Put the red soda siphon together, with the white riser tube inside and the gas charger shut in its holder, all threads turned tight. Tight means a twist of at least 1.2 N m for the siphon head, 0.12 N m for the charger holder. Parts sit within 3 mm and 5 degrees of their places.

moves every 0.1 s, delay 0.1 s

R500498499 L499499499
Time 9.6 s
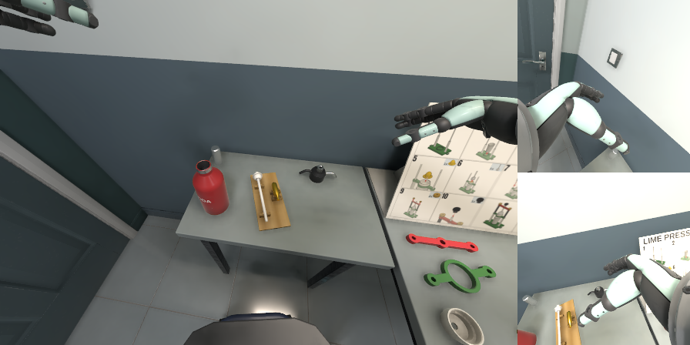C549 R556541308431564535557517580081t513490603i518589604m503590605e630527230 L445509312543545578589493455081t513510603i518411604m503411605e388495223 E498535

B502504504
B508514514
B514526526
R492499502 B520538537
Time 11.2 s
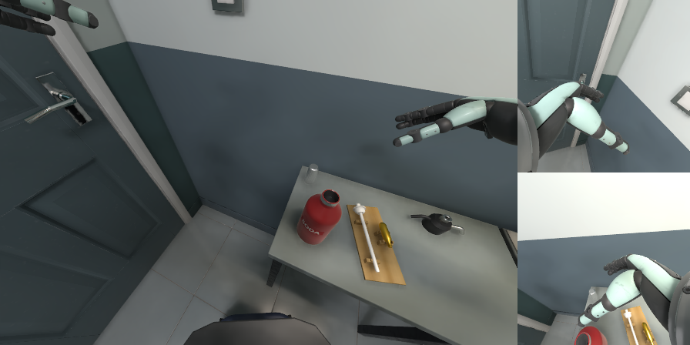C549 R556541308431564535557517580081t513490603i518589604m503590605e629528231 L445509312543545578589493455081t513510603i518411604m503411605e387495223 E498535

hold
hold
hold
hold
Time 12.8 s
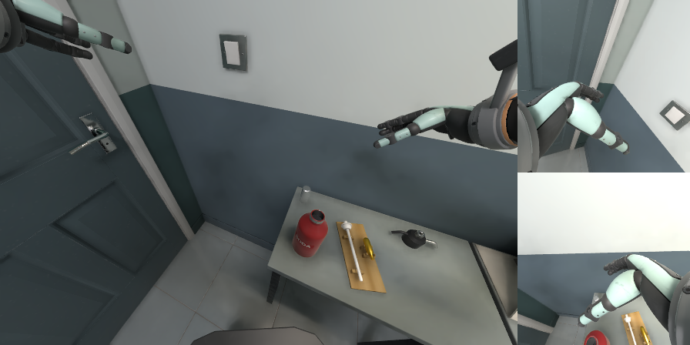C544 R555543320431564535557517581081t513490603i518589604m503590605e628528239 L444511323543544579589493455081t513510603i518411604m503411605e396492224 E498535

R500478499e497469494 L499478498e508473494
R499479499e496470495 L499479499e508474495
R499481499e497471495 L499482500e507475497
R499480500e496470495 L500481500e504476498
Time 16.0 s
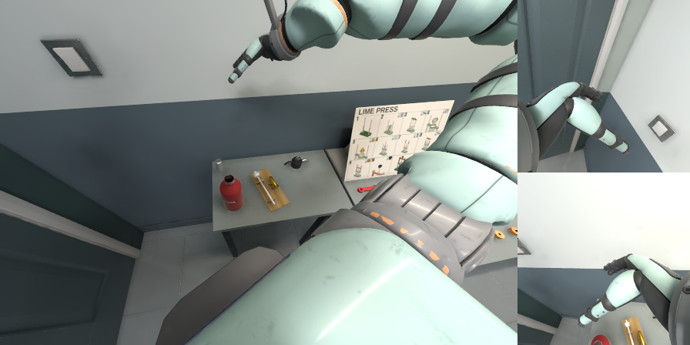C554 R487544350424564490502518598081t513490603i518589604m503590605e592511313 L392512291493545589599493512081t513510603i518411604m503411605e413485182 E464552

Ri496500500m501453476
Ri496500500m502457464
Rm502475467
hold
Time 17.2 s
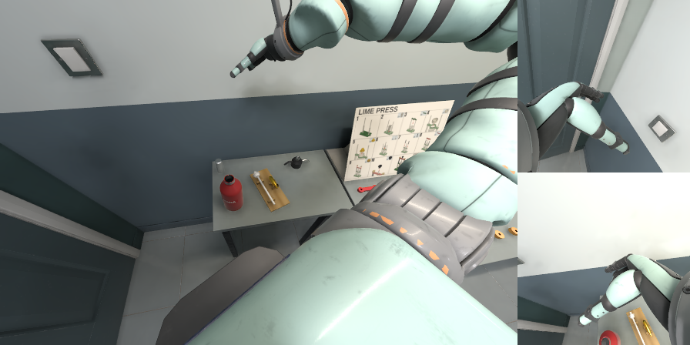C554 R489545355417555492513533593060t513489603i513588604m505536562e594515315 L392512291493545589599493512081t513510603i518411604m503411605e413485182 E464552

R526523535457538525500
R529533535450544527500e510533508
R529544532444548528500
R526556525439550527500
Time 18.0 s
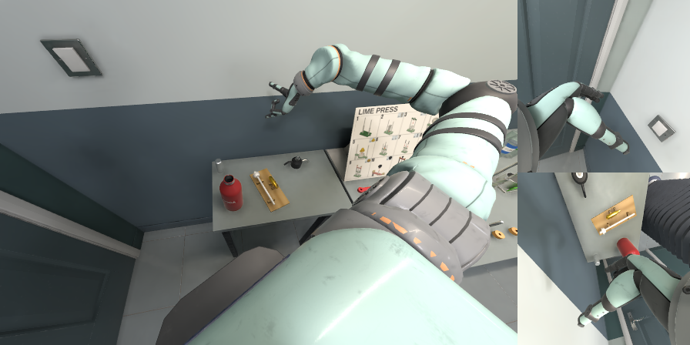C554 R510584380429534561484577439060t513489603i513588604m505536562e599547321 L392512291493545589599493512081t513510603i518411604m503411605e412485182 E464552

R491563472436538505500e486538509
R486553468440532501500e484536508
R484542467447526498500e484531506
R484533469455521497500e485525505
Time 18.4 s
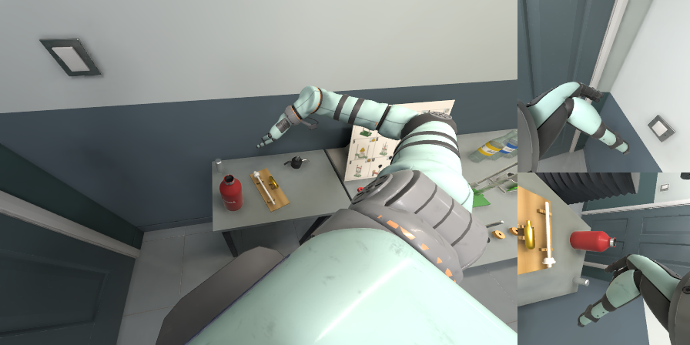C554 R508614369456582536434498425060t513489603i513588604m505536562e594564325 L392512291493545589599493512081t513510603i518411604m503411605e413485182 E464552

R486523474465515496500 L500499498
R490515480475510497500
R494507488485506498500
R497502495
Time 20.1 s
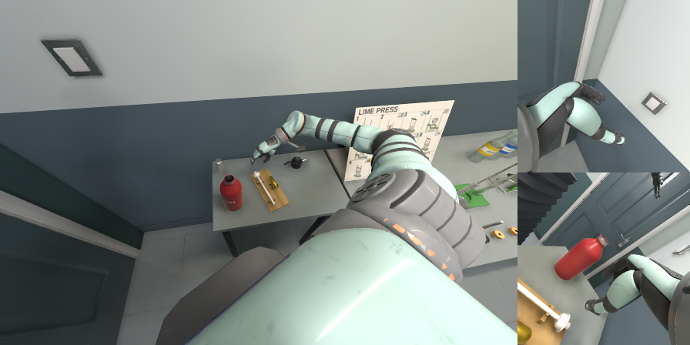C554 R502631359466594491417466457032t513509605i513570606m505536562e586576327 L388528285525544586597488478066t513499605i518421606m503419605e395505170 E464552

R502510509t500502500i500497500m499500500 L488538485498518500500
R502512510t500497500i500504500 L487541483498518501500i500499500
R501513510m500500501 L486545482498517502500
R501514508 L485549480498516503500
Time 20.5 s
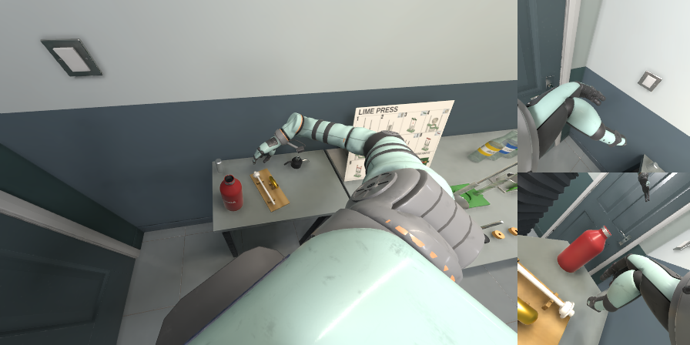C554 R503636363466594491417466457026t513512604i513566605m505536562e582579329 L383546278547546575587488453070t513502605i518420605m504419605e387527161 E464552

R500514507 L486549480498514505500e500539487
R500514506 L487549480499511507500
R499513504 L487549480500508509500
R499511502 L488549479501505511500
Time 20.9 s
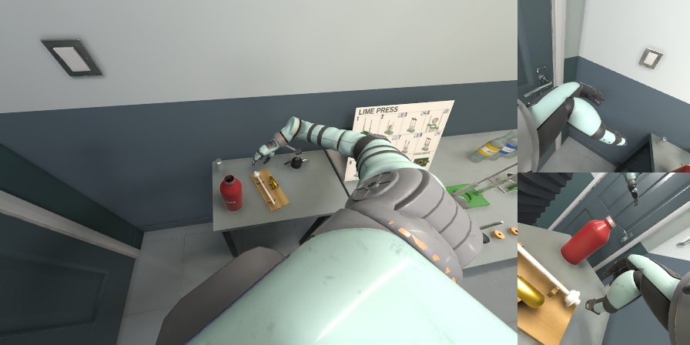C554 R503643367466594491417466457031t513509604i513569605m505536562e577583330 L377569269557551565578493438070t513502605i518420605m504419605e386546155 E464552

R499509501 L488549479502502512500
R499507501 L488548479504499512500
R498506500 L488547479506497512500
R499505500 L491541482505497511500
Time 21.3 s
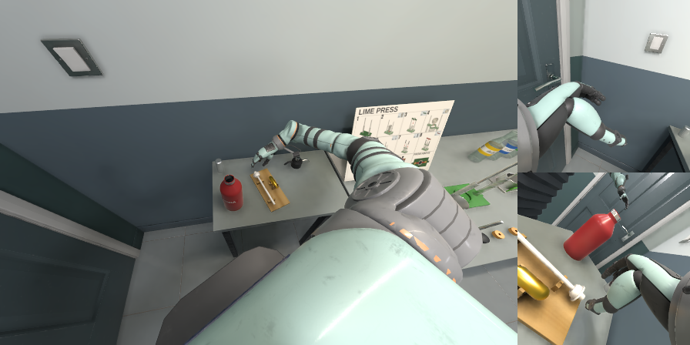C554 R502647368466594491417466457031t513509604i513569605m505536562e574585330 L371591261548556567577510436070t513502605i518420605m504419605e393565149 E464552

R499503499 L494527488504497508500
L497514493503498505500
R500500500 L499505497
hold
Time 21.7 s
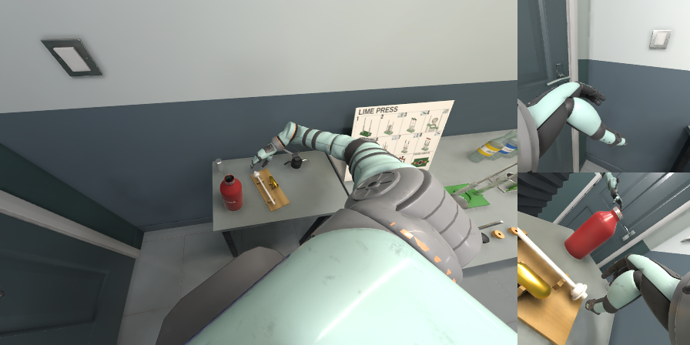C554 R501649368466594492417466457031t513509604i513569605m505536562e572586330 L368602256540557572577522440070t513502605i518420605m504419605e401579146 E464552

hold
L501498499
R501498499
R501498499
R501497499 L501497498
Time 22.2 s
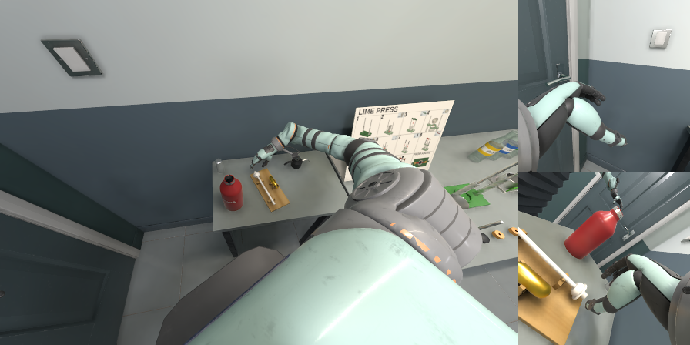C554 R501649368466594492417466457031t513509604i513569605m505536562e572586330 L368602256540557572577521440070t513502605i518420605m504419605e402579146 E464552

R501497498
hold
hold
R500501500t500502500i500498500
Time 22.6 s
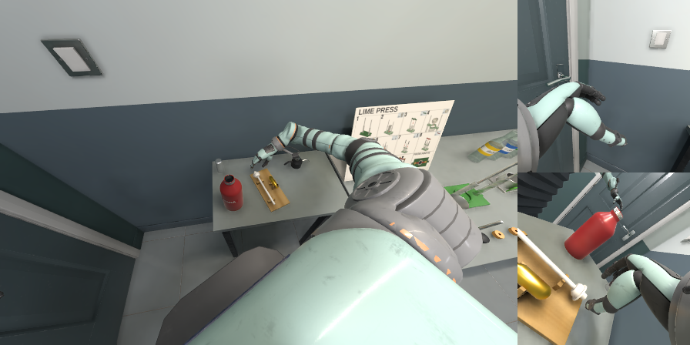C554 R502649367466594492417466457031t513509604i513569605m505536562e573586330 L368602256540557572577521440070t513502605i518420605m504419605e402579146 E464552

R499505499t500506500i500495500
R497510498
R496514498t500505500i500495500 L501498499
R496515499t500504500i500495500
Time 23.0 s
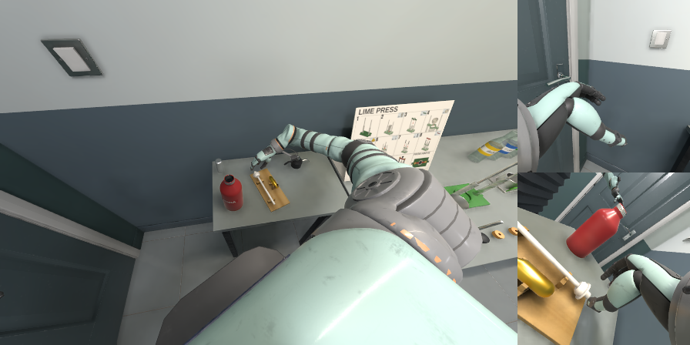C554 R500652367466594491417466457024t513514604i513565605m505536562e571588330 L368602256540557572577521440070t513502605i518420605m504419605e402579146 E464552

R496514499t500504500i500495500
R496511498t500504500i500495500
R498507498t500504500i500495500
R499502499500501500500t500504500i500495500
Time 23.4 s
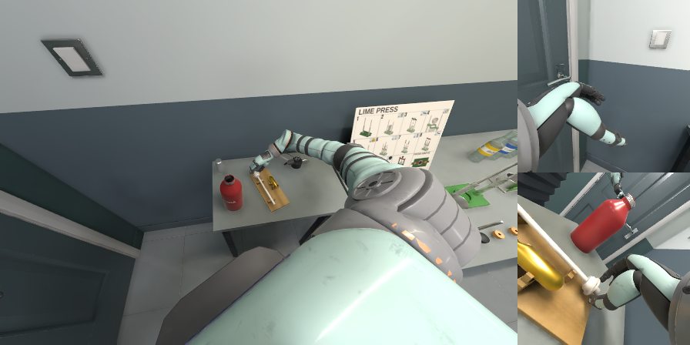C554 R499659367466594491417466457017t513518604i513559605m505536562e566591329 L368602256540557572577521440070t513502605i518420605m504419605e402579145 E464552

Rt500504500i500495500
Rt500504500i500495500
Rt500504500i500495500
Rt499504500i500495500
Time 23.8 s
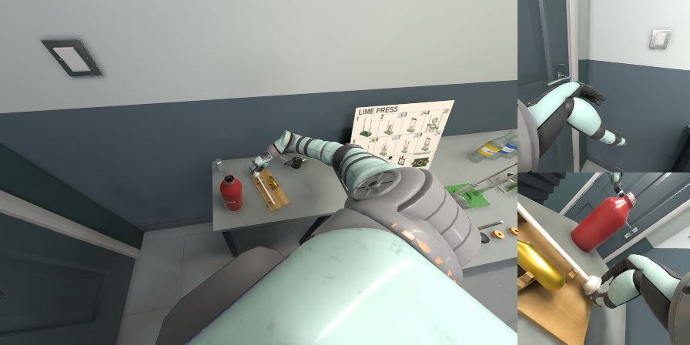C554 R498659367466594492416466457011t513522605i513554605m505536562e566592329 L368602256540557572577521440070t513502605i518420605m504419605e402579145 E464552

Rt499504500i500495500
Rt499505500i500495500
R501499499500499500500t500505500i501494500
Rt500502499i500498499
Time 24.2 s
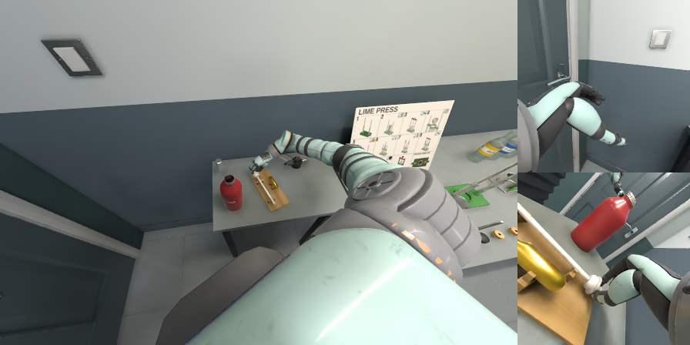C554 R498659367466594492416466457004t512526605i513549606m505536562e566592329 L368602256540557572577521440070t513502605i518420605m504419605e402579145 E464552

Rt501505498i501494497
Rt501509497i502490496m500500497
Rt501512497i502489496
Rt501508498i501492498m500500498
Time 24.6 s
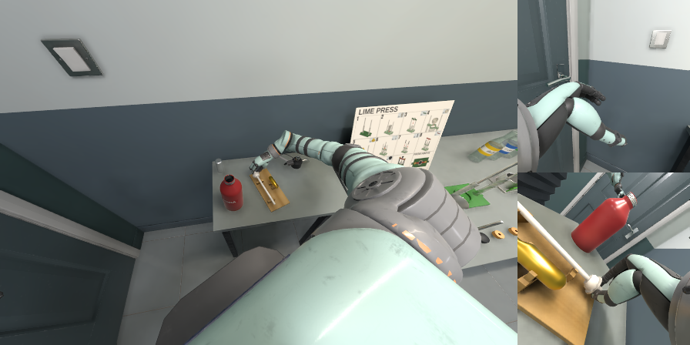C554 R498659367466594491417466457002t513527604i514547605m505536561e565592329 L368602256540557572577521440070t513502605i518420605m504419605e402579145 E464552

Rt500502499i500498499m500500501
R501498500500501500500t500499500i500501500m500500502
Rt500498500i500502500
R500499499500499500500t500498500i500502500
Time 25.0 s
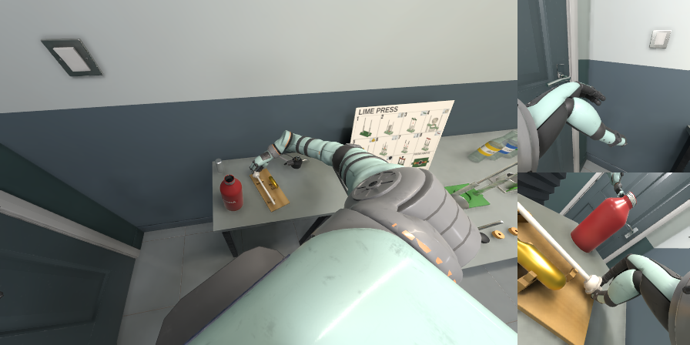C554 R499659367466594491416466457004t513526604i513549606m505536561e566592329 L368602256540557572577521440070t513502605i518420605m504419605e402579145 E464552

R500501499t500497500i499502500m500500501
R500501499t500496500i499504500
R500500499t500498500i499506500
hold
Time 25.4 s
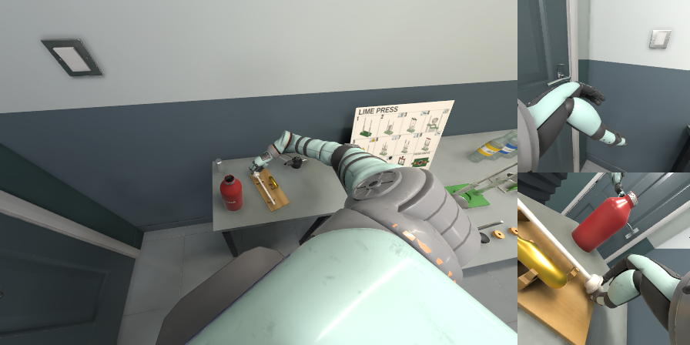C554 R498660367466594491417466457009t512522605i513551606m505537562e565592330 L368602256540557572577521440070t513502605i518420605m504419605e402579145 E464552

R500499499i500503500
hold
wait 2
Rt500506500i500495500
R501499499500501500500
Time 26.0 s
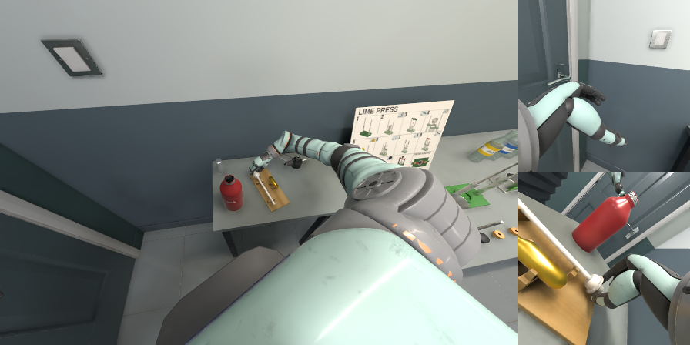C554 R498660366466594491417466457011t512522604i513555605m505537562e565592330 L368602256540557572577521440070t513502605i518420605m504419605e402579145 E464552

Ri500494500
Rt500505500i501494500
Rt500505500i501494500
Rt500501499i500498499
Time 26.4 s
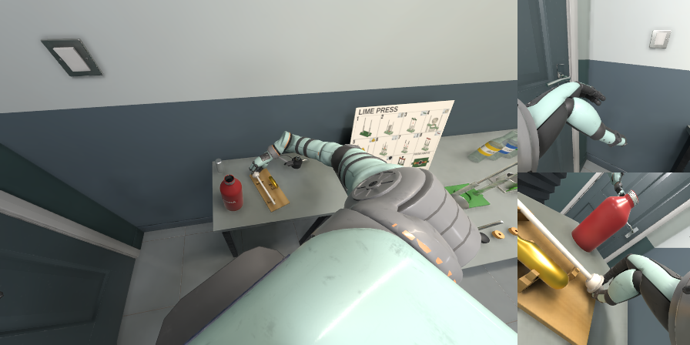C554 R498660366466594491416466457002t513528605i513549606m505537562e565592329 L368602256540557572577521440070t513502605i518420605m504419605e402579145 E464552

Rt501505498i501494497m500500499
Rt501509497i502490496m500500497
Rt501511496i502489496
Rm500500497
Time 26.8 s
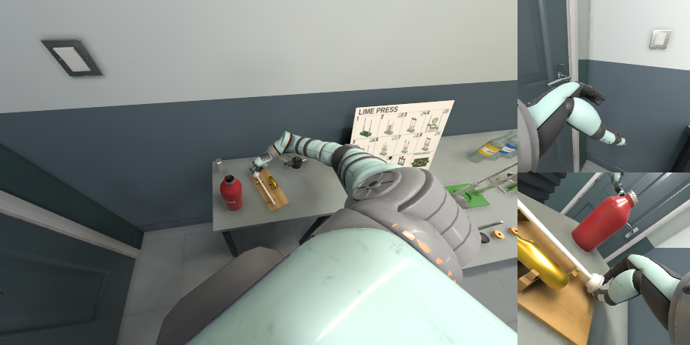C554 R498660366466594491416466457001t513529604i514547605m505537560e565592329 L368602256540557572577521440070t513502605i518420605m504419605e402579145 E464552

R501497499t501511497m500500497
R501494499t501510497
R501490499m500500497
R501482499
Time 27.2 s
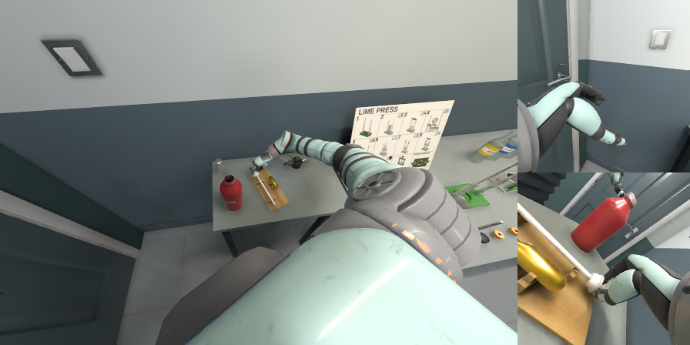C554 R498659366466594491416466457000t513529604i514547605m505537557e566592329 L368602256540557572577521440070t513502605i518420605m504419605e402579145 E464552

R500474499
R500464498504499503500m500500498
R499455497509498507500
R497449495512498510500
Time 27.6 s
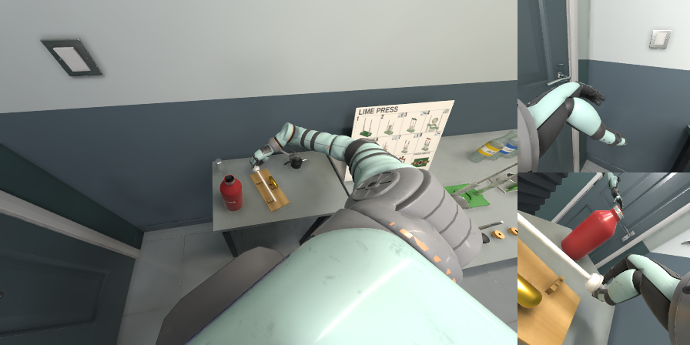C554 R498646366464593495418466455000t513529604i514547605m505537555e573587330 L368602256540557572577521440070t513502605i518420605m504419605e402579145 E464552

R495447492514497511500m500501498
R494447491515497512500
R492448490514497512500e520490491
R491449489515497512500
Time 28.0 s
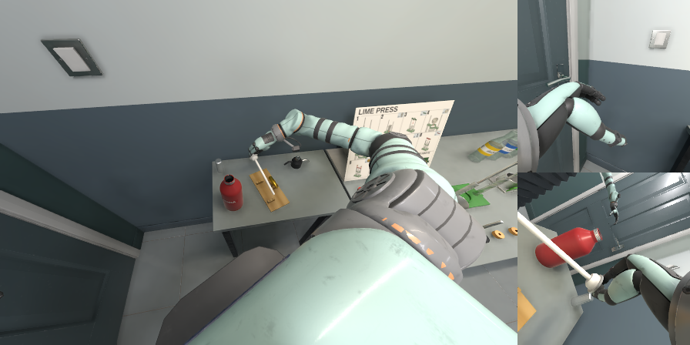C554 R495623364449585513425464444000t513529604i514547605m505538553e585579327 L368602256540557572577521440070t513502605i518420605m504419605e402579146 E464552

R491451488515497512500
R491453487515497512500
R490456486515496512500
R490459485515496512500
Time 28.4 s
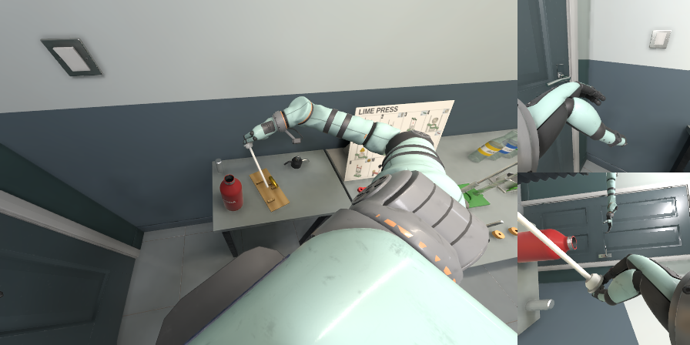C554 R491604359437573527433466435000t513529604i514547605m505538553e592574323 L368602256540557572577521440070t513502605i518420605m504419605e402579145 E464552

R490462484515497512500
R490464482515497512500
R490467482515497512500
R491470481515497512500
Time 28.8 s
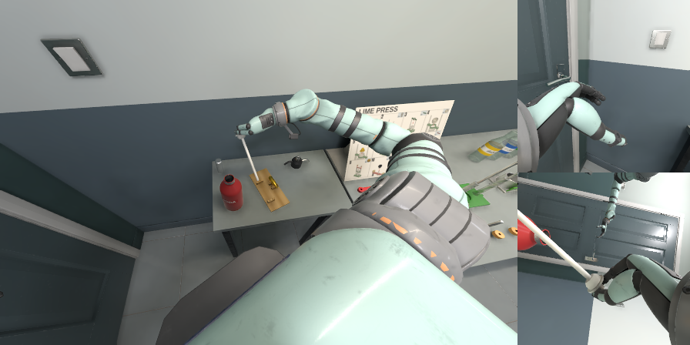C554 R485585352423550539443472423000t513529604i514547605m505538553e595574321 L368602256540557572577521440070t513502605i518420605m504419605e402579146 E464552

R491473480515497512500
R490477480515497512500e496518494
R490480480515497512500e493521494
R490485480515497512500
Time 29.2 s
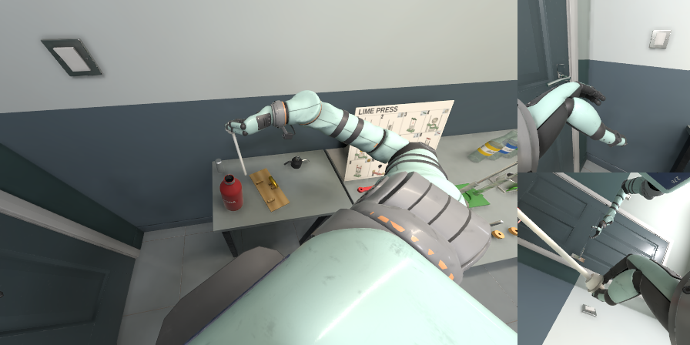C554 R480574344414526545450482415000t513529604i514547605m505538553e595579319 L368602256540557572577521440070t513502605i518420605m504419605e402579146 E464552

R491490479514497511500
R492498480514497511500
R495505481513497510500
R499508485510497507500
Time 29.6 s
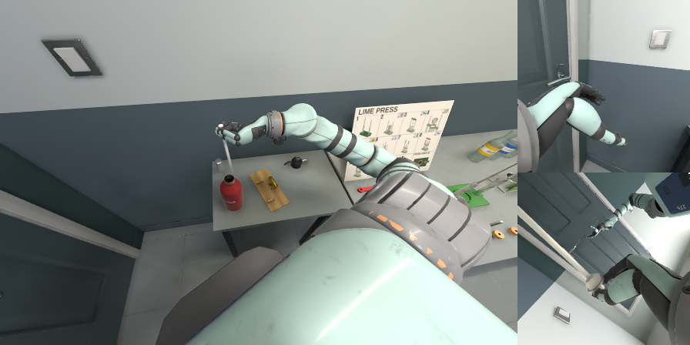C554 R476571335410501544456493410000t513529604i514547605m505538553e591589315 L368602256540557572577521440070t513502605i518420605m504419605e402579146 E464552

R503507490507498505500
R503504495
hold
hold
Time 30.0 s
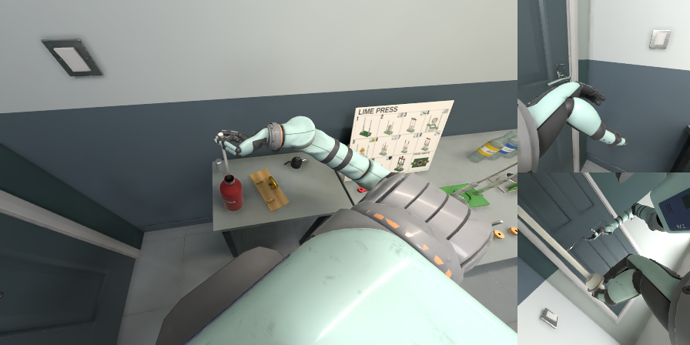C554 R477573331409492542458498409000t513529604i514547605m505538553e590596309 L368602256540557572577521440070t513502605i518420605m504419605e402579146 E464552

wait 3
R501499500
hold
hold
R500500501499500500500
R500502501498500500500t502510497i501491497
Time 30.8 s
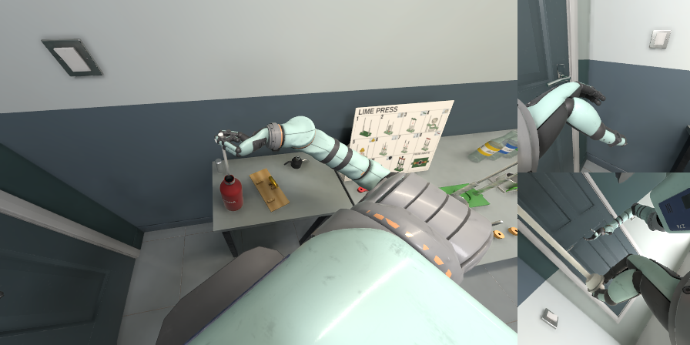C554 R477573332409492542458498409000t513529604i514547605m505538553e590596309 L368602256540557572577521440070t513502605i518420605m504419605e402579146 E464552

R500504501497500500500
R500507500497500499500
R501509500
R501509500
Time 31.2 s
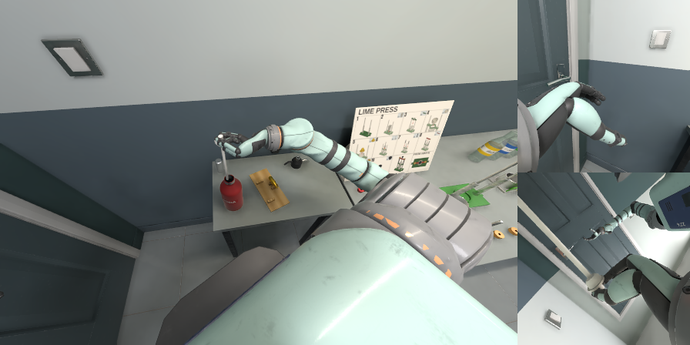C554 R476576332409494542458495409000t513529604i513547605m505538553e590597308 L368602256540557572577521440070t513502605i518420605m504419605e402579146 E464552

R501506500
R501503500
R501501500
hold
